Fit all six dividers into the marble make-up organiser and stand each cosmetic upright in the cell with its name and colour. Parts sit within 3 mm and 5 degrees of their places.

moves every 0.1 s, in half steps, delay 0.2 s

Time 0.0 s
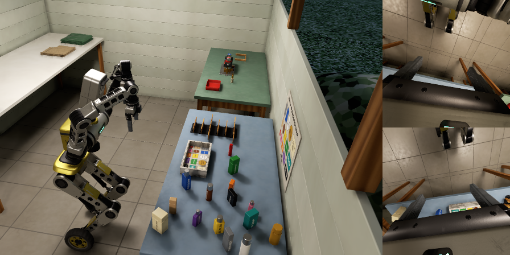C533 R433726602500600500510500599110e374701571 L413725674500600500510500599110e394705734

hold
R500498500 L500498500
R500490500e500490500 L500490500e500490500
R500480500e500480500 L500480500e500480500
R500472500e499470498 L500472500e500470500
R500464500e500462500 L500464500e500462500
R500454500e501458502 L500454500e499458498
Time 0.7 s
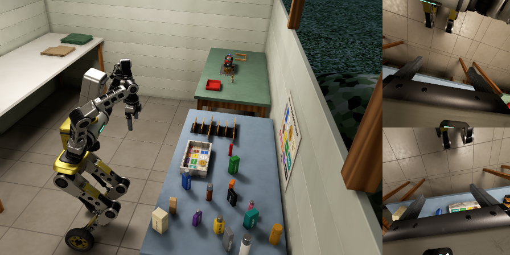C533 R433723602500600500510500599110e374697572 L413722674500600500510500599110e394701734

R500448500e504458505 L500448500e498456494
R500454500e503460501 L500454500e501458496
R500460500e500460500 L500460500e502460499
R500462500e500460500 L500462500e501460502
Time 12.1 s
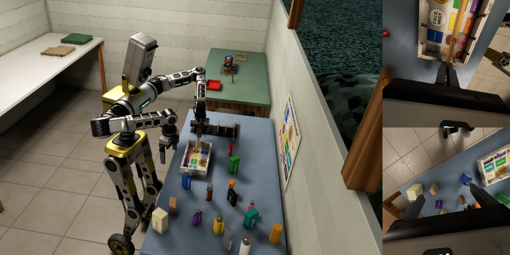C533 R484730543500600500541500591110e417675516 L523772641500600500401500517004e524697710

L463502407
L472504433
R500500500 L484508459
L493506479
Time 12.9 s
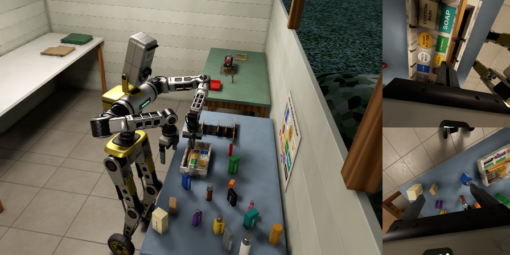C533 R484730543500600500541500591110e417675516 L514773618500600500401500516004e528697686

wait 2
L500508500
L500518500
L500522500
L500522500
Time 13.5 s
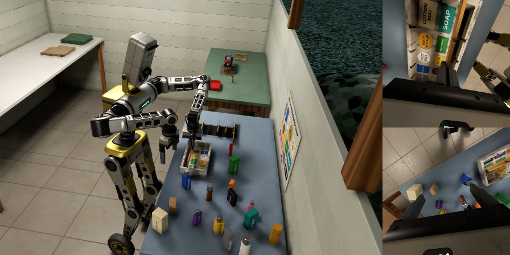C533 R484730543500600500541500591110e417675516 L513775618500600500401500516004e529699685

L500532500
L500542500
L500536500
L501524502
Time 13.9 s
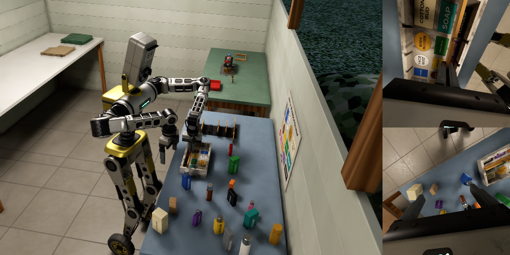C533 R484730543500600500541500591110e417675516 L513782618500600500401500516004e529702684

L500512500
hold
hold
L500502500502500499510
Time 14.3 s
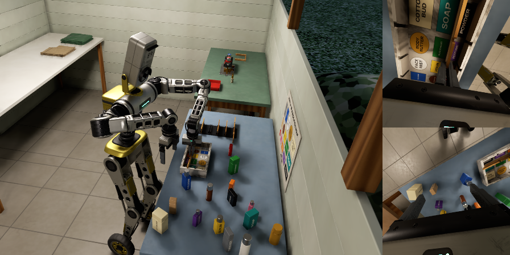C533 R484730543500600500541500591110e417675516 L513786618500600500401500517004e529704684

L500500500502500499509
hold
hold
hold
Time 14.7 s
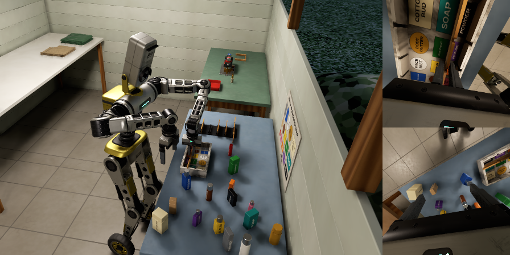C533 R484730543500600500541500591110e417675516 L513786618500600500401500517013e529704683

hold
L500492500
L500478500
L503454501500498500500
L503428503500494500500e496456514
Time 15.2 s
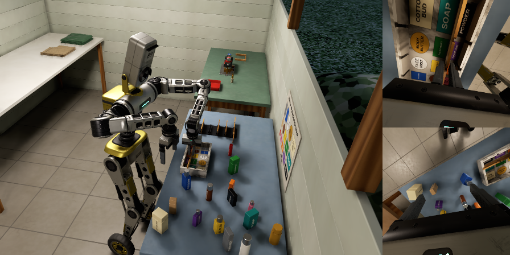C533 R484730543500600500541500591110e417675516 L513783618501600500401501517013e529703683

L513424514500482500508e494450532
L531440534500462500500
L548466551500444500500
L560486564500428500500
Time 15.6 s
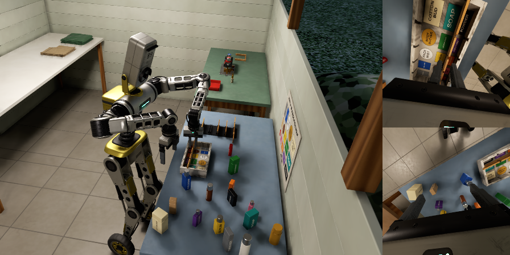C533 R484731543500600500541500591110e417675516 L517769621501600500400501501021e528694690

L567498572501418502500
L570502573500416500500
L570504573500418500500
L569504571500418500500e481502555
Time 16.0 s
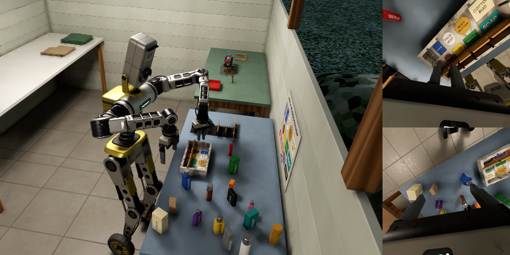C533 R484730543500600500541500591110e417675516 L531767636500600500416500445021e525695706

L567504572500416500500
L569504571500416500500
L570506573502418499500
L568504574502418499500
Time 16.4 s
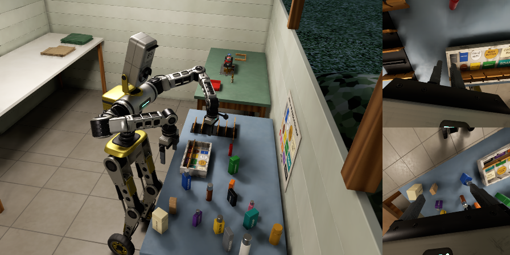C533 R484730543500600500541500591110e417675516 L546768652500600500465500406021e520696718

L567504572500418500500
L569504571500418500500e491502516
L569502571500416500500e493500511
L569502571500416500500e498504505
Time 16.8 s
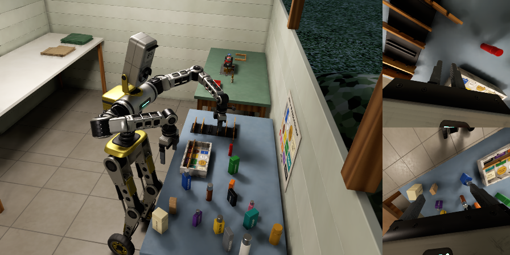C533 R484730543500600500541500591110e417675516 L561769668499600500527500404021e518698723

L568504574502418499500e500504500
L569506571502418499500
L566512568501420497500
L562524563499426498500
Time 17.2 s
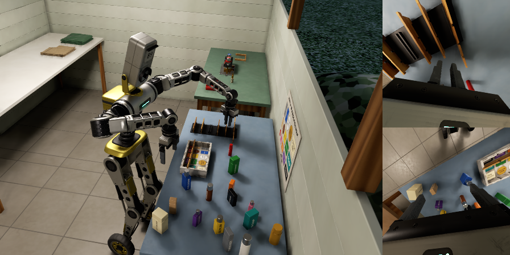C533 R484730543500600500541500591110e417675516 L576770684499600500579500439021e518699723

L549530551500442500500
L533528533502462499500
L517520517501480497500
L507512508
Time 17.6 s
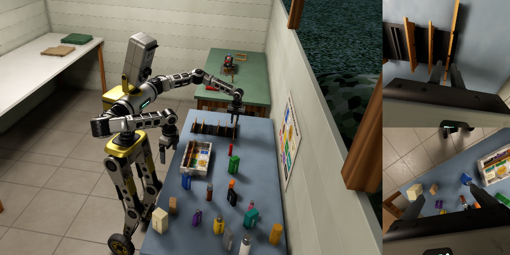C533 R484730543500600500541500591110e417675516 L587775695499600500598500480021e521703718

L503504503500498500500
hold
hold
hold
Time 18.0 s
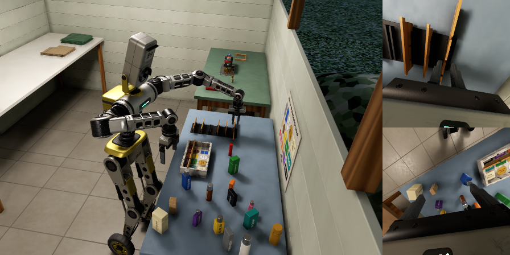C533 R484730543500600500541500591110e417675516 L588777696500600500599500483021e521704718

L500500500
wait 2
L500510500
L498522501
L498538501
L498548501
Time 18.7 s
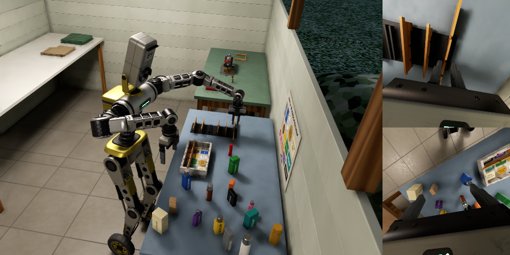C533 R484730543500600500541500591110e417675516 L588779696500600500599500483021e521705717

L499542498
L499528498
L500512500
hold
